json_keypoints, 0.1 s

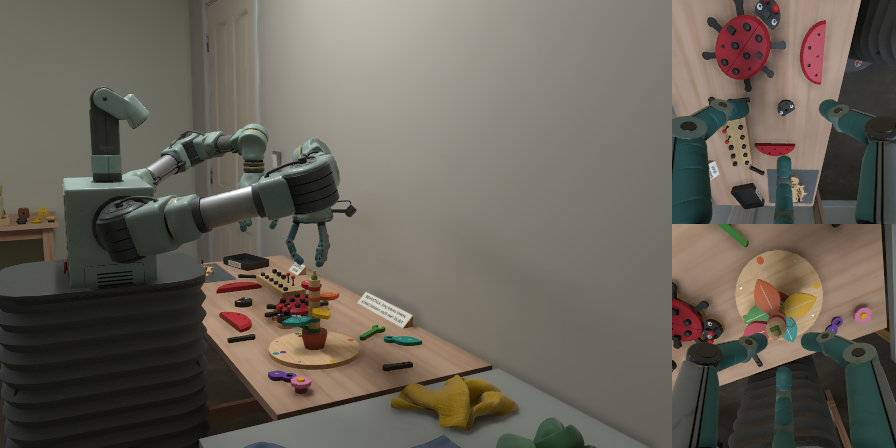R 459 -144 235, -1 0 -100, -79 -62 1, 41, tips 0 -28 146, 25 14 146, -25 14 146. L 427 203 266, 0 0 -100, -84 -55 0, 81, tips 0 48 147, 42 -24 146, -42 -24 147. Base. Camera -71 -1409 549, 42 89 -17, 91 -42 1
{"right": {"points": [460.2, -143.9, 354.6, 483.1, -125.7, 234.4, 435.6, -163.1, 234.9], "thumb": [0.0, -27.9, 146.0], "index": [24.9, 14.2, 146.2], "middle": [-24.5, 13.9, 146.3]}, "left": {"points": [426.4, 202.7, 385.6, 384.4, 175.3, 265.5, 468.8, 230.4, 265.7], "thumb": [0.0, 48.4, 146.6], "index": [41.6, -24.2, 146.5], "middle": [-42.2, -24.3, 146.5]}, "base": [0.0, 0.0, 0.000]}

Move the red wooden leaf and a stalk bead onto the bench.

{"right": {"points": [466.3, -136.2, 304.4, 491.9, -119.5, 184.5, 441.3, -152.6, 184.3], "thumb": [0.0, -27.8, 146.0], "index": [25.0, 14.4, 146.2], "middle": [-23.8, 13.4, 146.3]}, "left": {"points": [426.4, 202.5, 385.8, 384.2, 174.9, 265.7, 468.8, 230.2, 265.9], "thumb": [0.0, 48.3, 146.6], "index": [41.7, -24.1, 146.6], "middle": [-42.7, -24.1, 146.6]}, "base": [0.0, -0.1, 0.000]}
